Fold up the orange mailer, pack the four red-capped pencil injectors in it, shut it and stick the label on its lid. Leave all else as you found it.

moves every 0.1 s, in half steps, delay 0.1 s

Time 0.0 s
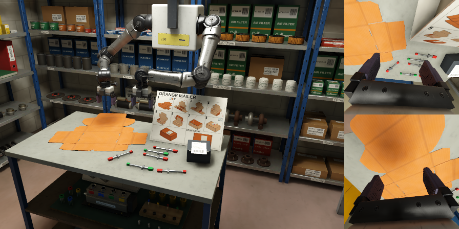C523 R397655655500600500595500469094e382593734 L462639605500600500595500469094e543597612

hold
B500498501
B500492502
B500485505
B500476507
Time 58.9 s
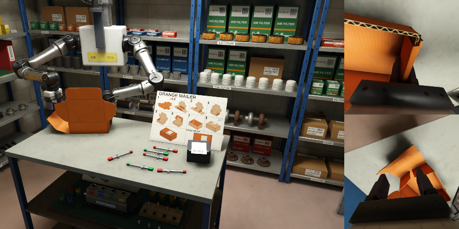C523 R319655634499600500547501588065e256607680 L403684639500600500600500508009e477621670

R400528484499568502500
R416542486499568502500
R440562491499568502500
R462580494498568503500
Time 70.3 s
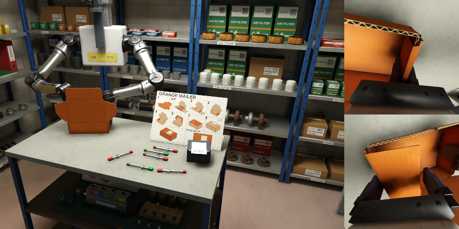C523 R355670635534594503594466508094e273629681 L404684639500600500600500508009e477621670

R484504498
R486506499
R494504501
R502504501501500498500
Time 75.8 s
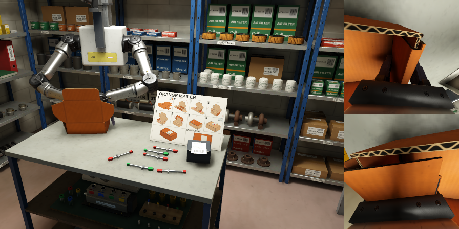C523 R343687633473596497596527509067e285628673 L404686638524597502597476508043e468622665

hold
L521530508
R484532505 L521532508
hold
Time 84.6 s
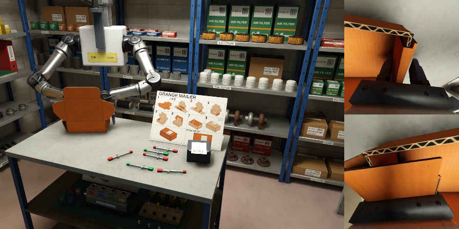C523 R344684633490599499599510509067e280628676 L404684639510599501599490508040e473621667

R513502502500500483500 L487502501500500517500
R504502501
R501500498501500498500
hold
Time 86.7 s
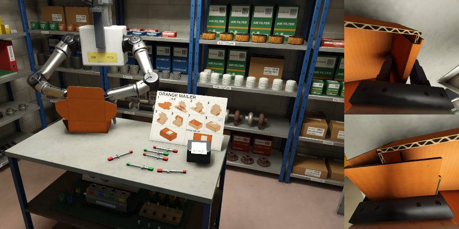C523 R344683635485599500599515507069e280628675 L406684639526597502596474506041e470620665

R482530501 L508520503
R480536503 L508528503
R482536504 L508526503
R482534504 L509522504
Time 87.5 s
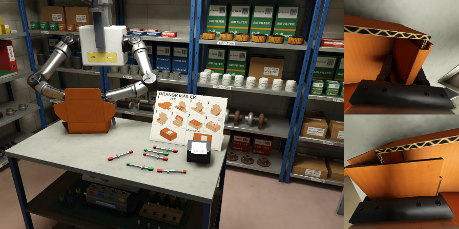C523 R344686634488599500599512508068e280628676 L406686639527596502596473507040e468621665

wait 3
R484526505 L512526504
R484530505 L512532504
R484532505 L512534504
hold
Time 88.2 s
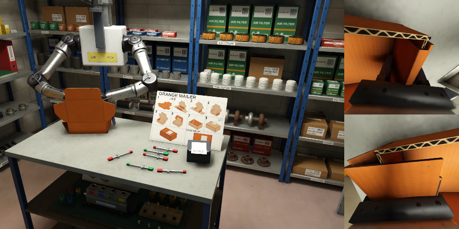C523 R344686634487599500599513508068e280628676 L406687639527596502596473507040e468621665

hold
hold
hold
hold
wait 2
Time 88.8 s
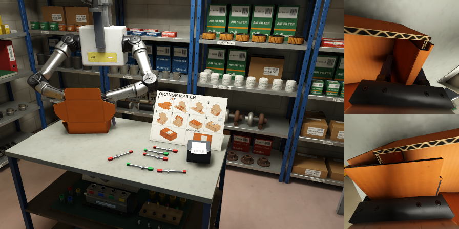C523 R344686634486599500599514508068e281629676 L406687639526596502596474507040e468622665

hold
hold
R484532505
L514534505
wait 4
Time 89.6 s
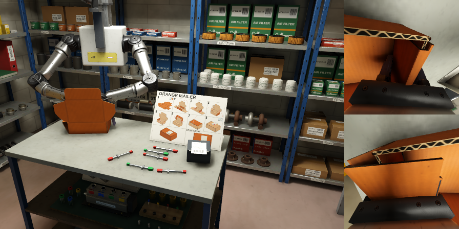C523 R344686634485599499599515508068e281629675 L406687639526596502596474507040e468622665

hold
hold
hold
hold
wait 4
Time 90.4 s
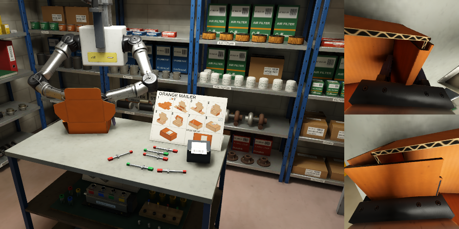C523 R344686634484599499598516508068e281629675 L406687639526596502596473507040e468622665

hold
hold
hold
hold
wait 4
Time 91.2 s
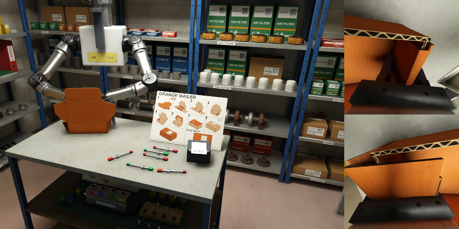C523 R344686634483599499598517508068e282629675 L406687639527596502596473507040e468622665

hold
hold
hold
hold
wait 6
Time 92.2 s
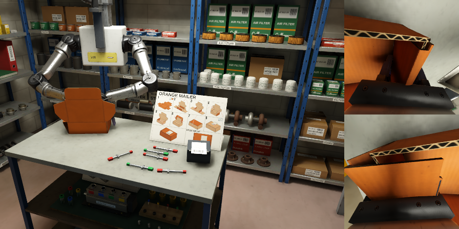C523 R344686634482598499598518508069e282629675 L406687639527596502596473507040e468622665

hold
hold
hold
hold
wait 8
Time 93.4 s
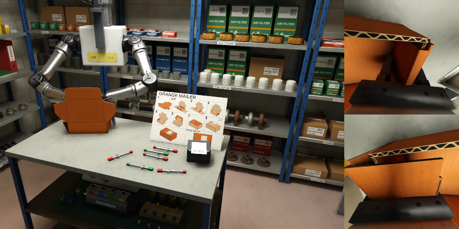C523 R344686634480598499598520508069e283629674 L406687639527596502596473507040e468622665

hold
hold
hold
hold
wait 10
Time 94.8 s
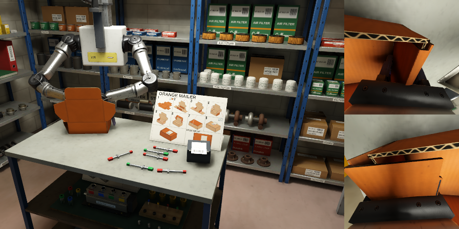C523 R344686634479598499598521508069e283629674 L406687639527596502596473507040e468622665

hold
hold
hold
hold
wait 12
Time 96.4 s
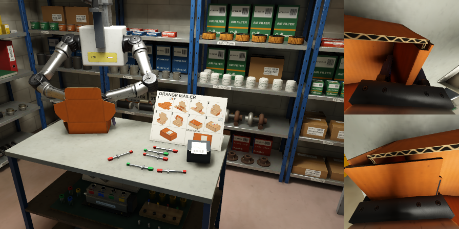C523 R344686634478598499597522508069e283629674 L406687639527596502596473507040e468622665

hold
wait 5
R481514506498502503500 L511514505500500507500
R484498505499502494500 L508498506500500517500e535490510
R489492505499502484500 L504492505499500524500
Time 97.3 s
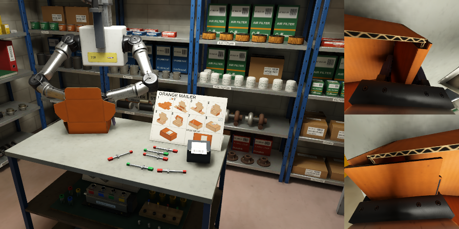C523 R344686635479598500598521507069e283629674 L406686639523597502597477507041e468622665

R501490498498500479500 L493494500498500526500
R512494497501500476500 L488496496498500526500
R520498500502500474500 L482498497498502526500
R513502502500502483500 L487502501498500516500
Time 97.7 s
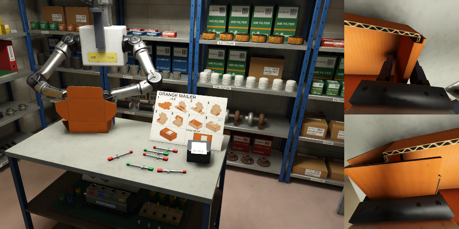C523 R345684635495600500600505507068e279629677 L404684639505600501600495507040e475621668

hold
hold
hold
hold
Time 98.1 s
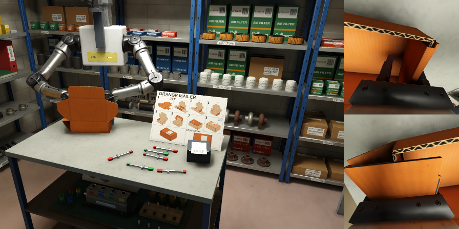C523 R346684635500600500600500506068e278629678 L403684639500600500600500507040e476621669

R499502502500500503500 L502502501501502498500
R496502505498500516500 L515502503501502486500
R491504506498500530500 L529502504501502471500
R484504505496500542500 L529500504503502462500
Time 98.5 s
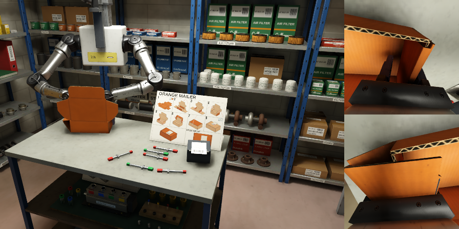C523 R346684635495600500600505506068e278629678 L405684639507600500600493506040e476621669

R478504503497498545500 L523500502504500464500
R472514504498500543500 L510504503502500477500
R472526504499500539500 L506510505
R471538506 L502518504
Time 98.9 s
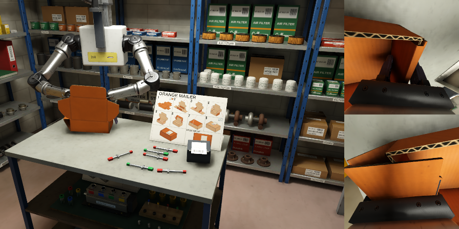C523 R346682635488599499599512506068e281628676 L409684639527596502596472505041e471620665

R472542504 L502526504
R474542506 L502526504
R474538506 L505522504
R475534507
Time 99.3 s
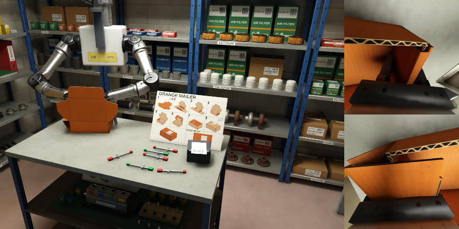C523 R346685635492600500599508506068e280629677 L408686639527596502596473505040e470621666

R475530507497500545500
hold
hold
hold
hold
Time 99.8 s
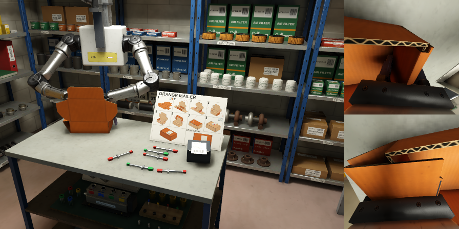C523 R346685635491600500599509506068e280629677 L408686639527596502596473505040e470621666

hold
R475530507 L506526505
L506532505
R475530507 L506532505
L508532506
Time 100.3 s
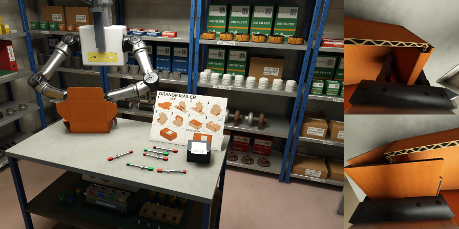C523 R346686635492600500599508506068e280629677 L408687639527596501596473505040e470621666

hold
hold
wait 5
R475530507e537498477
L508534506
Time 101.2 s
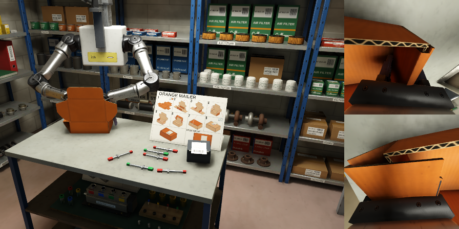C523 R346686635491600500599509506068e280630677 L408687639527596501596473506040e470621666

R475530507
hold
hold
hold
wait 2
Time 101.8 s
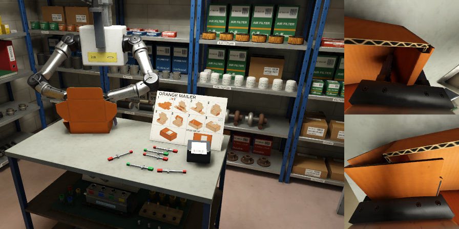C523 R346686635491600500599509506068e280629677 L408687639527596501596473506040e470621666

hold
R475530507
L511534505
R474530508
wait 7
R474532508
hold
hold
hold
hold
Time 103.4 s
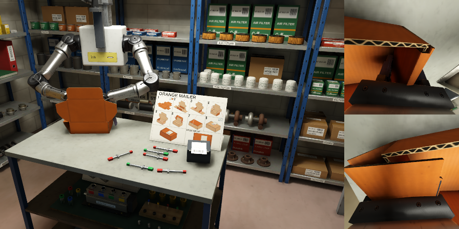C523 R346686635490600500599510506068e280629676 L408687639527596501596473506040e470621666

hold
hold
hold
hold
hold
hold
R474532508
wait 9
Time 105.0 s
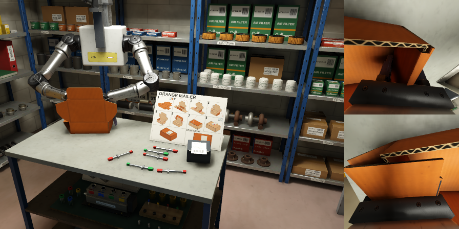C523 R346686635489599500599511506068e281629676 L408687639527596501596473506040e470621666

hold
hold
hold
hold
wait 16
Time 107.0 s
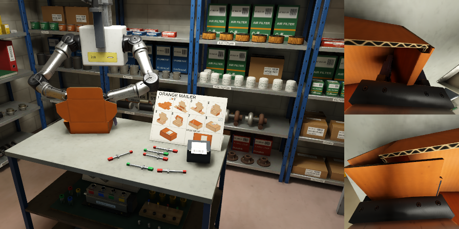C523 R346686635488599500599512506068e281629676 L408687639527596501596473506040e470621666

hold
hold
hold
hold
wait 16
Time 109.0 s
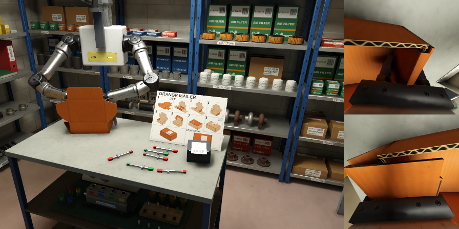C523 R346686635487599500599513506068e282629676 L408687639527596501596473505040e470621666

hold
R477514508498500523500 L506514505500500507500e516496505
R481498509498500513500 L502496507500500517500
R488494506498500503500 L498490506499500524500
R498494503499498492500 L486492502499500529500
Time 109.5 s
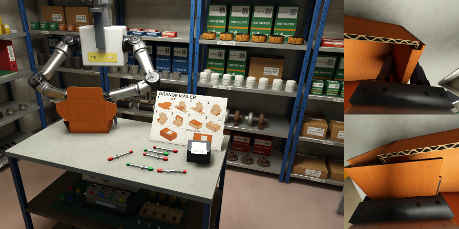C523 R345685636487599500599513506069e281629676 L408686640520598502598480506042e472620666

R510496500500500483500 L484494495498500526500
R520498500501500478500 L482498497497500525500
R514502501501500486500 L487502501498500516500
hold
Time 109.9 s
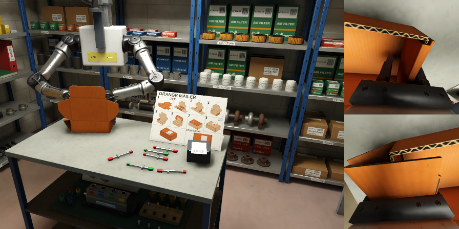C523 R348684636499600500600501506068e279630678 L404684640501600500600499506040e478621670

hold
hold
R500502500500500500526 L500502500500500500468
hold
